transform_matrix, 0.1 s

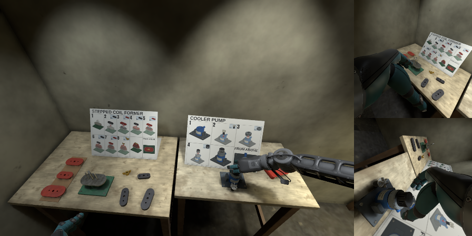R 395 -574 126, 48 -27 -83, 51 86 1, 69, tips 15 4 125, 24 87 125, 6 90 125, -10 40 66. L 460 39 330, 26 -57 -78, -93 -36 -4, 96, tips 15 12 123, 21 -106 124, 4 -106 125, -13 -107 122. Base. Camera 228 -53 799, 62 -48 -62, -61 -79 0
right matrix: -0.718 0.505 0.479 0.395 0.426 0.863 -0.272 -0.574 -0.551 0.008 -0.835 0.126; gripper: 0.069; thumb: 0.015 0.004 0.125; index: 0.024 0.087 0.125; middle: 0.006 0.090 0.125; ring: -0.010 0.040 0.066
left matrix: 0.259 -0.931 0.257 0.460 -0.735 -0.363 -0.573 0.039 0.626 -0.041 -0.778 0.330; gripper: 0.096; thumb: 0.015 0.012 0.123; index: 0.021 -0.106 0.124; middle: 0.004 -0.106 0.125; ring: -0.013 -0.107 0.122
base: 0.000 0.000 0.000

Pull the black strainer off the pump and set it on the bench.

right matrix: -0.721 0.500 0.480 0.399 0.421 0.866 -0.270 -0.574 -0.551 0.008 -0.835 0.115; gripper: 0.050; thumb: 0.015 0.016 0.125; index: 0.024 0.082 0.125; middle: 0.006 0.078 0.125; ring: -0.010 0.040 0.067
left matrix: 0.259 -0.931 0.257 0.460 -0.735 -0.362 -0.573 0.038 0.627 -0.041 -0.778 0.330
